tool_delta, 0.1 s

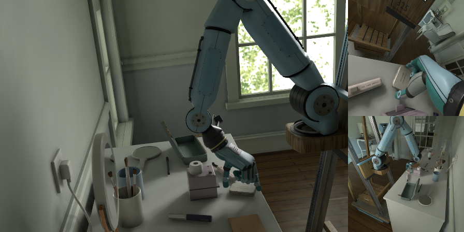R 139 604 1089, 0 100 0, 93 0 -37, 56, tips 15 -3 124, 15 93 127, 6 44 74, -10 41 66, -21 39 60. Camera 627, -3 32 95, 99 11 0

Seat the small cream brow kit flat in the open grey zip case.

R500500509500500500498t500504500i500505498m500499500r500500500l500500499
